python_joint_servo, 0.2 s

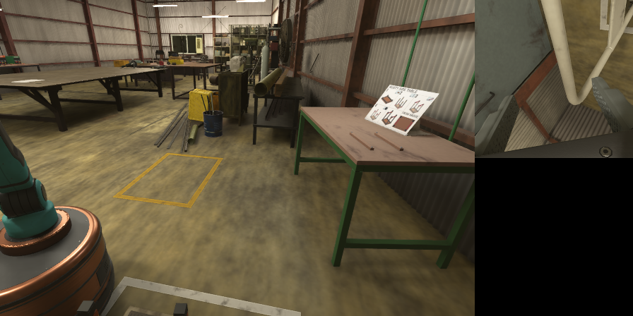R joints 114 16 86 -10 33 -48, -329 -828 976, -38 -61 -69, 72 27 -64, 80. Base. Camera -183 -1226 1214, 77 50 -40, 55 -84 1
arm.servo_j([1.986, 0.277, 1.496, -0.183, 0.571, -0.829])
arm.gripper.move(0.080)
base.move(0.000, 0.000, 0.000)

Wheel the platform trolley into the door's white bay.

arm.servo_j([1.982, 0.246, 1.491, -0.178, 0.610, -0.834])
